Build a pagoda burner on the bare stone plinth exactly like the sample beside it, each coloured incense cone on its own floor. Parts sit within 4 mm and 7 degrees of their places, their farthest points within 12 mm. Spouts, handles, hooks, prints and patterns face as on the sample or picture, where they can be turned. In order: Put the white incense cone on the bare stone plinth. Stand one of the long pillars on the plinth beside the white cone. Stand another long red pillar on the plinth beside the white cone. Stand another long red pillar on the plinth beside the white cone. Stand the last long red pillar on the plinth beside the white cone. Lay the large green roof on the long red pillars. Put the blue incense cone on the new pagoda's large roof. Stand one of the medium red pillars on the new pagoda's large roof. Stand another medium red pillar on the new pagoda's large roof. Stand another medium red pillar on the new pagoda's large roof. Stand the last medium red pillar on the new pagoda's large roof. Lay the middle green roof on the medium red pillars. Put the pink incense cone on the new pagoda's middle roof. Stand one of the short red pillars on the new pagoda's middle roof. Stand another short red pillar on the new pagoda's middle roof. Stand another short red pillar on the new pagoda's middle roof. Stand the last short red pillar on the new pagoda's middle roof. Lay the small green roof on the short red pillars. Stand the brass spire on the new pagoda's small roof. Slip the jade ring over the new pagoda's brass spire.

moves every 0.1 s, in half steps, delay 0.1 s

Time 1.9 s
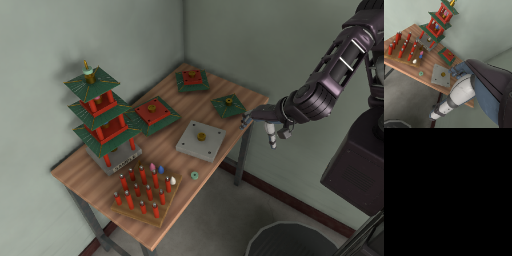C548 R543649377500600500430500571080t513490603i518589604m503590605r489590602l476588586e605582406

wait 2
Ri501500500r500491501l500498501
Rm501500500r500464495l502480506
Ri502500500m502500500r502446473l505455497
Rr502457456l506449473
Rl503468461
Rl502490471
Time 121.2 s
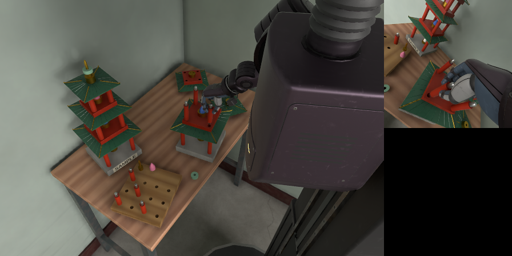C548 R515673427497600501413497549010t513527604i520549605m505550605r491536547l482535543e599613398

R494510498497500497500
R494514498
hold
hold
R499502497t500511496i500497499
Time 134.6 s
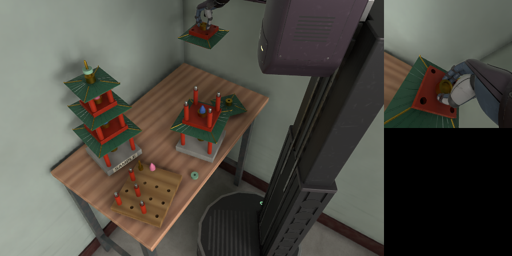C548 R511648521500600500431500573026t513519604i521558605m506558605r491536547l482535543e595609495

hold
R497498497
hold
R497498497
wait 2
B500503499
B501510496
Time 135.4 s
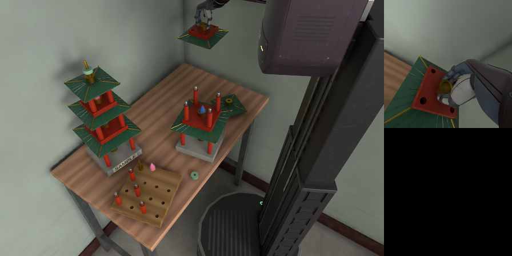C548 R511648521500600500431500573026t513519604i521558605m506558605r491536547l482535543e594609495

B503521491
B505533486
B506543481
B507552478
R498498495 B509558475
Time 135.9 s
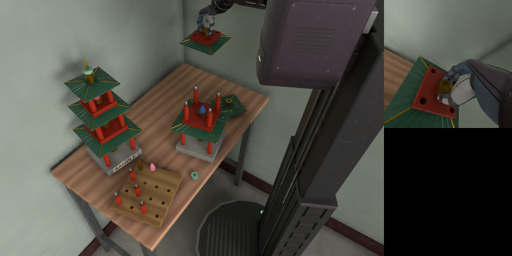C548 R513648509500600500435500576026t513519604i521558605m506558605r491536547l482535543e595610482

B510564472
B510566471
B510567471
B510566471
B510564472
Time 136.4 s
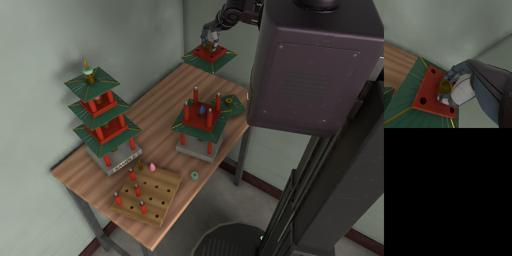C548 R516648480500600500443500582026t513519604i521558605m506558605r491536547l482535543e595610446

B509559474
B508554477
B506545480
B505537484
B504526489
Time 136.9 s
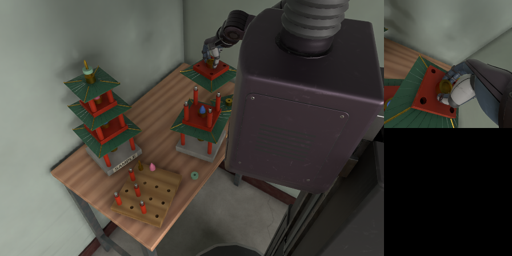C548 R516648457500600500451500587026t513519604i521558605m506558605r491536547l482535543e591609414

B502514494
hold
hold
hold
hold
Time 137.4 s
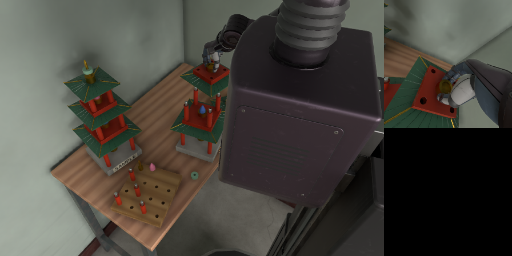C548 R516648453500600500452500588026t513519604i521558605m506558605r491536547l482535543e590609407

hold
hold
hold
hold
R497500497500498500500
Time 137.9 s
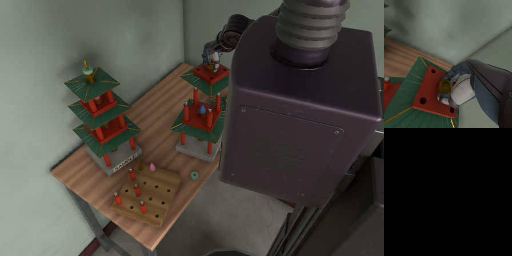C548 R516648453500600500452500588026t513519604i521558605m506558605r491536547l482535543e590610407

R493500491500494500500
R488500481500486500500
R484502473500478500500
R481504465499470502500
R476508461499464502500
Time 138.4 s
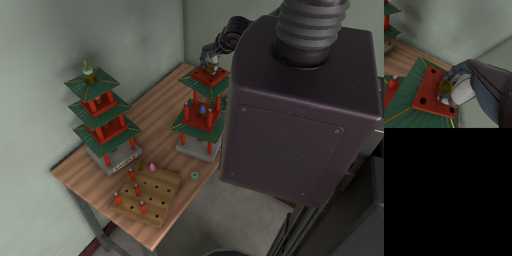C548 R514649449500600500443500582026t513519604i521558605m506558605r491536547l482535543e591609407

R473510456499460502500
R474510459499462502500
R481516470499470502500
R488520481499480502500i497484495r500501500
R495518492500488500500
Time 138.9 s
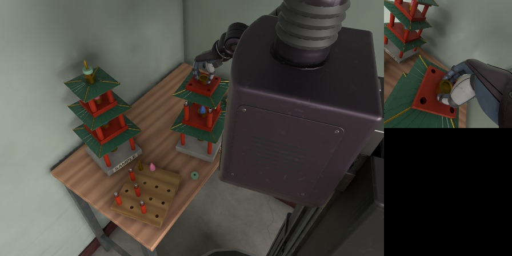C548 R509652441498600499422499562026t513519604i521558605m506558605r491536547l482535543e592606407

R497512497
hold
hold
hold
R498502499500502500500
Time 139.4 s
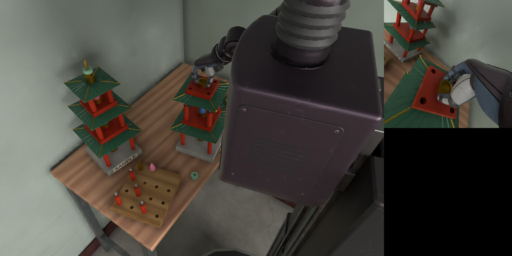C548 R508654441498600499419499559026t513519604i520558605m506558605r491536547l482535543e592606407

R499506502
R499506502
R498502499
hold
hold
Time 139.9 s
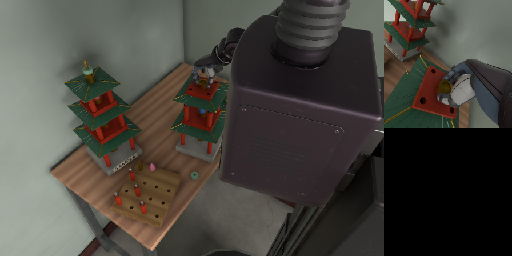C548 R508656441498600499420499560026t513519604i520558605m506558605r491536547l482535543e592607407

R499500497
R499504497
R499506497
R496506499
hold
hold
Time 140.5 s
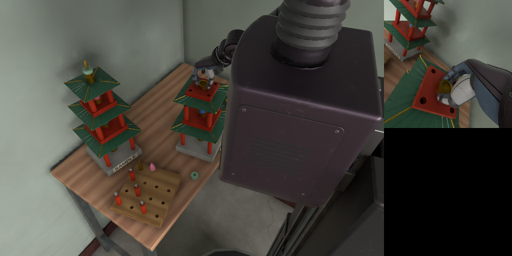C548 R508657441498600499420499560026t513519604i520558605m506558605r491536547l482535543e592607407

hold
R499504497
R499510497
R499514497
R499514497
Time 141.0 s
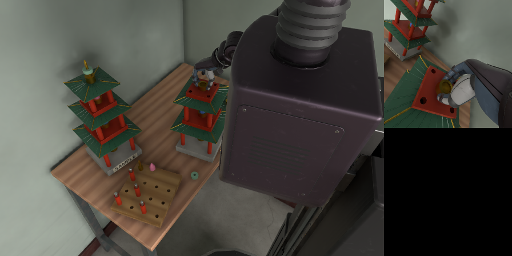C548 R509658441498600499420499560026t513519604i520558605m506558605r491536547l482535543e592608406

R498514499
R498512499
hold
hold
Rt502522493i498488496m499490497
R499502497t501508498i499496499m500497499
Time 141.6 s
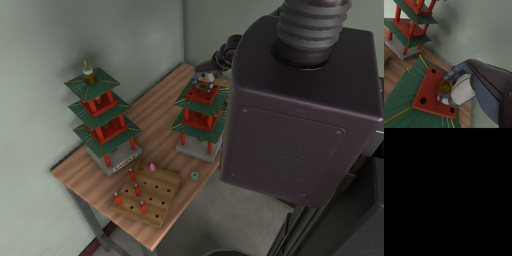C548 R509661441498600499420499560026t513519604i520558605m505558605r491536547l482535543e591609406

Rt500499500i500501500m500501500
R499500497t500497500i500503500m501503500
R499496497t500495500i500505500m500505500
R497488497t500491500i500510500m500510500r500498502l500500501
R493476495t500493500i500507500m500507500r500499502l500498505
R486466493t500497500i500503500m500503500r500498505
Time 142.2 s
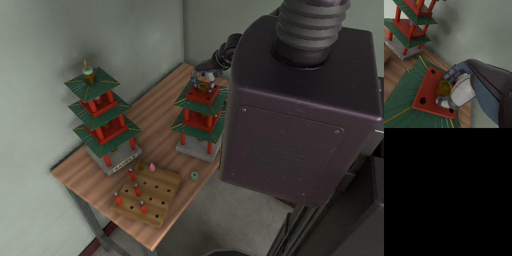C548 R509659441498600499420499560042t513512604i520567605m505567605r492535548l482535544e591608406

R466470481r500500504l500499502e481498523
R443484469500502500500t500501500r500500502l501500501e463516527
R423504460500504500500r500500502l501500501
R414522456501504498500l501499502
R413540454501504498500r500500502l500500501
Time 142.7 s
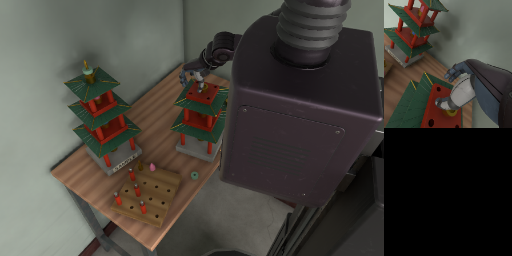C548 R497656435498600499421499561044t513511604i520568605m505568605r492534553l482533548e585611410

R415552452500504500500r500500502l500500501
R420566452500504500500l500500501
R424574451500504500500
R429584449500504500500
R435588449500504500500
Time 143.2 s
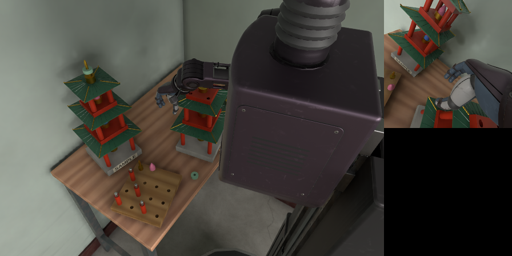C548 R478671424499600499423500564044t513511604i520568605m505568605r492534555l482532550e566628408

R442594447500504500500
R449598446500506500500
R460598445
R470598447501504498500
R479596452501504498500
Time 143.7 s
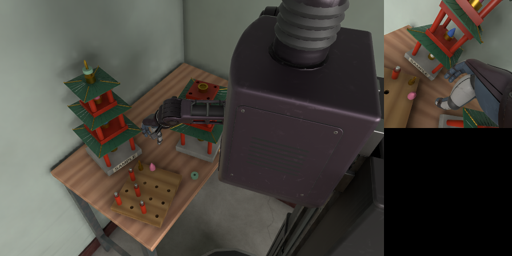C548 R465694411500600499426500567044t513511604i520568605m505568605r492534555l482532550e551640392

R485590460500504500500
R491576473502504501500
R497558486
R499536496
R501520498
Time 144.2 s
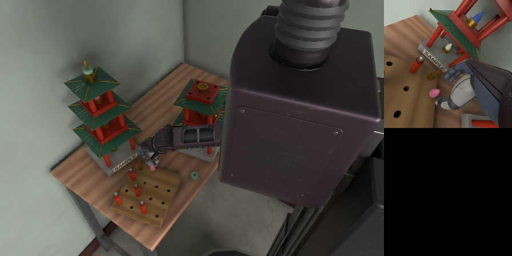C548 R463713404501600500428500569044t513511604i520568605m505568605r492534555l482532550e543645381

hold
R498502499
hold
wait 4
R503498499
hold
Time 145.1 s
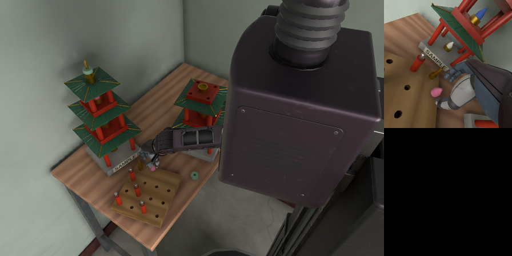C548 R463715404500600500428500569044t513511604i520568605m505568605r492534555l482532550e542645380

hold
hold
R498514499t500506500i500494500m500494500
R497526501t500512500i500488500m500488500
R496536499t500512500i500488500m500488500
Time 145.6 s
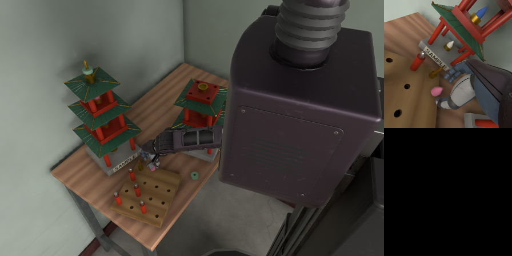C548 R463716404500600500428500569038t513513604i520564605m505565605r492534555l482532550e542645380

R498536499t500510500i500494500m500494500
R499532497t500502500i500495500m500495500
R499522497t500502500
Rt500499500i500499500m500499500
Rt500505499i499498499m500498499
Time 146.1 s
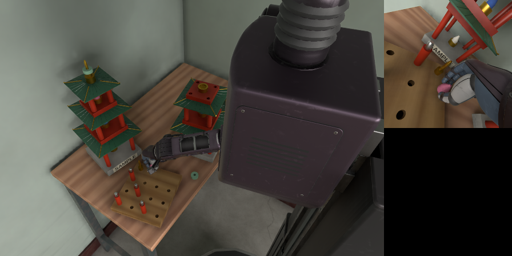C548 R463723405500600500428500569017t513523604i520553606m505554606r492534555l482532550e537645379

R501500498t501510498i499496499m500496498r500500498l501500498
Rt501511497i499495498m500495497
R501494498r500500498
R500486500t500510497i499493498m499494498r500500498l501500498e509498512
R500472500499500502500r500500498
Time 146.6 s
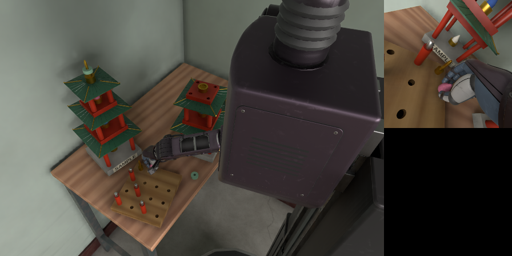C548 R463723404500600500428500569015t513525604i520553605m506553604r492534553l483532548e537645379

R502458501i499494499r500500498l500500498
R506440500
R512424502499498504500r500500498l500500498
R522416504495494507500
R530412506495492509500
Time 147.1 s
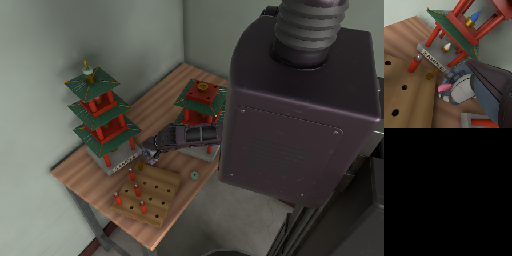C548 R464709405498600499427499569014t513525604i520552605m505553605r492534550l482532545e545644382

R540408512495490509500r500501498l500501499e575468552
R548404515494488511500e582458561
R556402520494488511500e587446565
R563402525494490511500
R568402531r500501499l500501499
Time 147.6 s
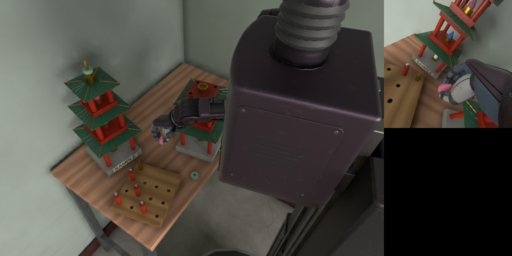C548 R475687409490599494422496562014t513525604i520552605m505553605r492535548l482533544e563636394

R569402538499500504500
R567406545501508498500
R566412553503516492500
R564416564504522489500
R562422571505526485500
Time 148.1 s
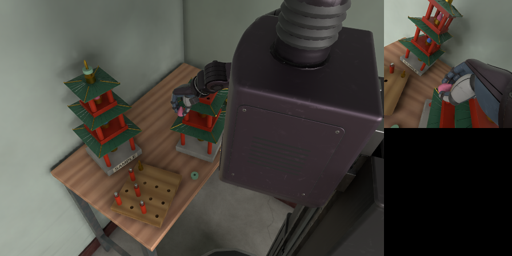C548 R492664420490599494425496566014t513525604i520552605m505553605r492536547l482534543e581619406

R558426576505526485500
R554436575507524488500
R550458569505518491500e526456509
R544482561505514493500
R528508540
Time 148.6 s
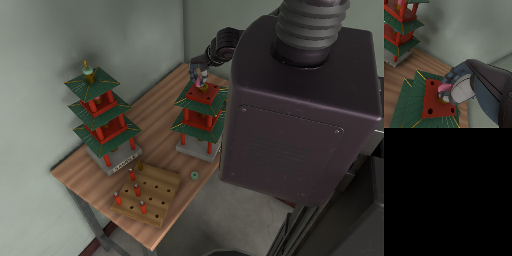C548 R506650437499600499437500578014t513525604i520552605m505553605r492536547l482534543e588606412

R514524520
R502526505
R498518499500502500500
hold
hold
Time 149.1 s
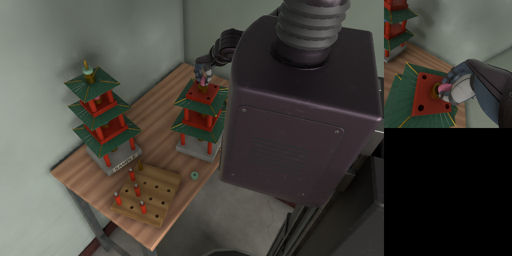C548 R509654441500600499440500580014t513525604i520552605m505553605r492536547l482534543e590605410

R498500499
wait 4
R497500497
hold
R496500499
hold
hold
hold
R497502497501500503500
R498506495502500505500
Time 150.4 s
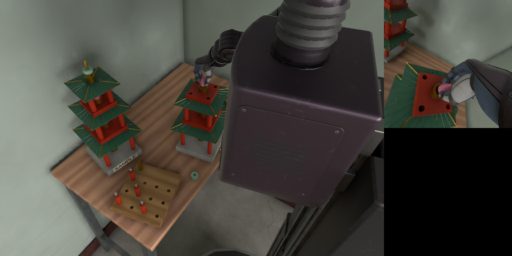C548 R509654441500600499440500580014t513525604i520552605m505553605r492536547l482534543e590606410

R498508495
R499510497
R498510499t500511497i499494498m501495499l500501500
R498510499
hold
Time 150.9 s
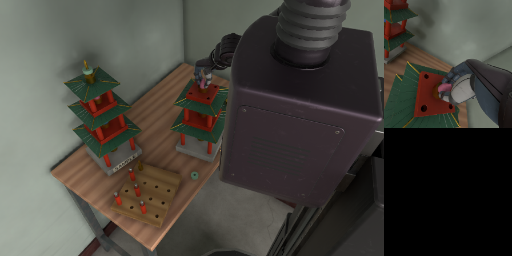C548 R508656441497600500440498580014t512525604i520552605m505553605r492536547l482535543e590607408

hold
hold
Rt500505499i500497499m500497499
Rt501500500i499500500m500499500
R496502499t500498500i500502500m500502500
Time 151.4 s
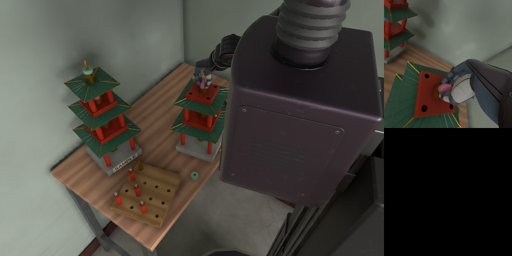C548 R509657441497600500440498580015t512525604i520552605m506553606r492536547l482535543e590608408

Rt500496500i500505500m500505500
Rt500490500i500512500m500513500r500500501l500500501
Rt500489500i500511500m500515500r500499504l500498504
Rt501493500m499513499r500499503l500499503
Rt501498500m499503500r500497503l501498504
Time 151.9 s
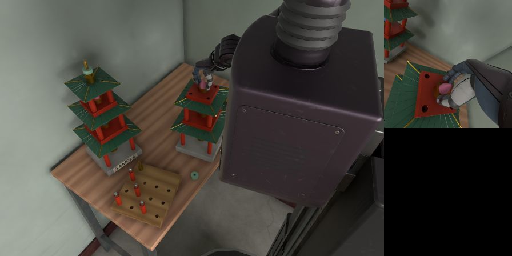C548 R508657441497600500440498580038t512514604i520564605m506566605r492535550l482534545e590608408

R499498497m500498500r500498503l501499503
Rl501499503
Rm500498500
Rr500500501
R498496499r500500501l500500501
R499490497
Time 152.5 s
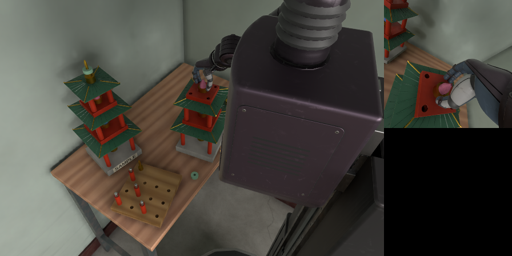C548 R508657441497600500440498580039t513513604i520565605m505566605r492533554l482533549e590608408

R497480497r500501501
R497466497
R485464495500498500500
R469472487500494500500
R447494477500490500500e466498536
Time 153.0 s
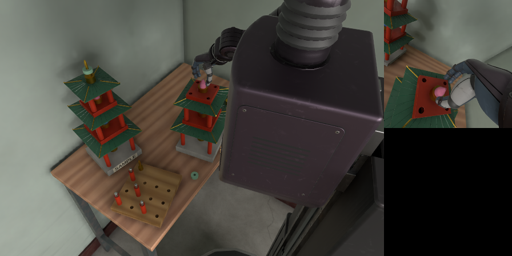C548 R507651440497600500439498579039t513513604i520565605m505566605r492534555l482533550e590606410

R434520472500488500500
R427542467500486500500
R426552465501486503500
R424558458501484504500
R422564451501484504500
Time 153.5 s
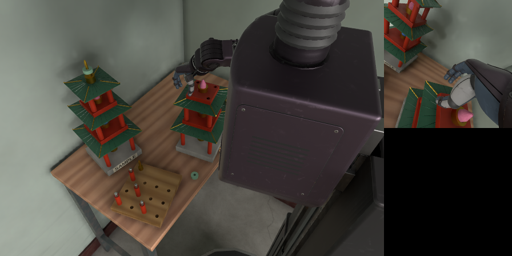C548 R491658433497600501431497573039t513513604i520565605m505566605r492534555l482533550e578610417

R420568446501482503500
R420568439499482502500
R418568432499482502500
R419566428500484500500
R421566425501484498500
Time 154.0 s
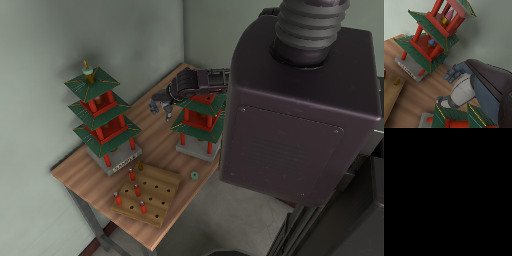C548 R472675419495600500422496562039t513513604i520565605m505566605r492534555l482533550e562626411

R423566423501484496500
R425568424499486496500
R426568427499486496500
R433568431499486496500
R441570438501486498500
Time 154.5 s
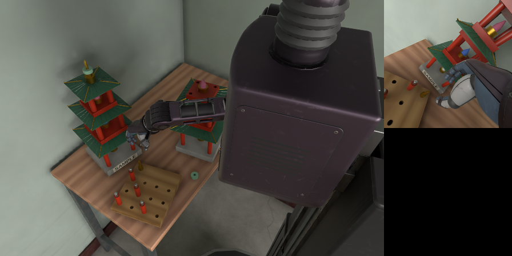C548 R454691401499600500414499552039t513513604i520565605m505566605r492534555l482533550e543638398

R456568452501488498500
R472560471500490500500
R488544485
R498526495
R501512496500500500500
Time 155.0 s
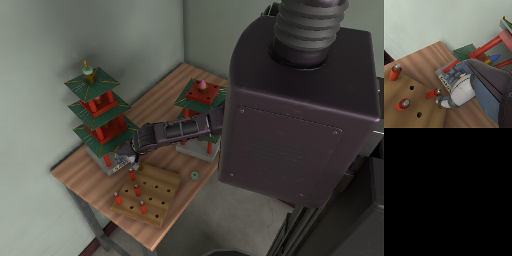C548 R446705393500600500410500545039t513513604i520565605m505566605r492534555l482533550e532642390

R501504498
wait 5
R503500499
hold
hold
hold
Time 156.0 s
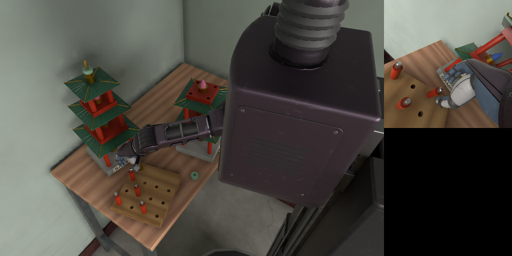C548 R446706393500600500410500545039t513513604i520565605m505566605r492534555l482533550e532642389

R499516497t500512500i500488500m500488500
R498532499
R499544497t500512500i500488500m500488500
R499546497t500502499i500498499m500499499
R501538498t500506498i499497499m500497499r499500499l500500499
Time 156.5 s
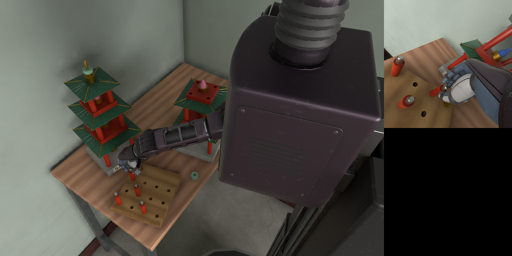C548 R446713393500600500410500545014t513525605i520552605m505553605r492534555l482533550e530642387

R501526498t499500500i500499500m500499500r500500501l500501500
R501514498t500504500i500497500m500496500r499500500l500500499
Rt501508498i500495499m500495499r500500498l500500498
Rt501511497m500495498
Rl501500498
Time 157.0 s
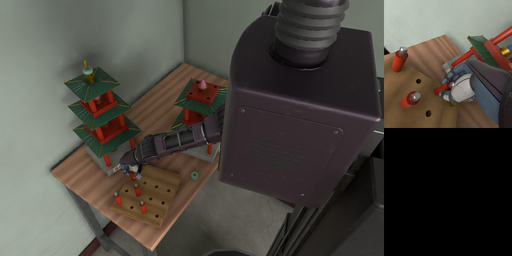C548 R446717393500600500410500545010t513528604i520550605m505551605r492534554l482533548e527643385

R498494499t501510497i499495499m500494498r500500498l501501498
R498486499t501510497r500500498
R500470500r500500498l500500498e513496517
R504454501500502500500e522496523
R514436509502506501500i499495498r500500498l500500498e537496528
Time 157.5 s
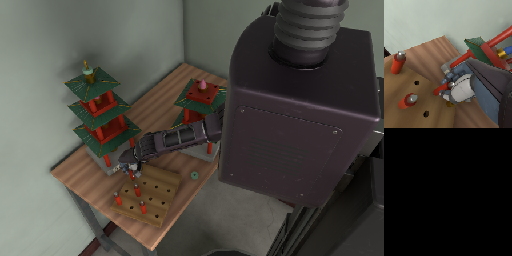C548 R446714393500600500411500545010t513528604i520550605m505551605r492534551l482534546e528642386

R527424520502510501500
R541416534499512502500
R552418544499512502500t501511497r500501498l500501499
R560418558499512502500
R562420565499512502500
